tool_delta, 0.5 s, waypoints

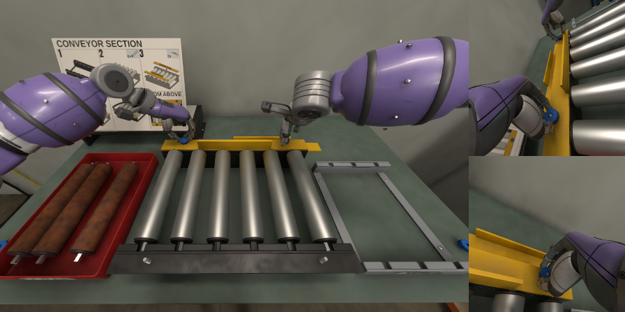R 162 335 387, 0 100 0, 29 0 96, 18, tips 16 30 123, 23 61 124, 6 65 125, -10 43 56. L -167 334 390, 1 100 1, -88 1 -48, 15, tips 12 -32 123, 21 -65 125, 5 -58 124, -11 -43 56. Base. Head 0 47. Camera 447, 0 73 68, 100 0 0

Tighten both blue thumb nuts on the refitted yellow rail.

R495499500500499506482t507506499i499498499m499498499r500500500 L506501501499501500486t502498500i500502499m500501499r500500500 B500500500
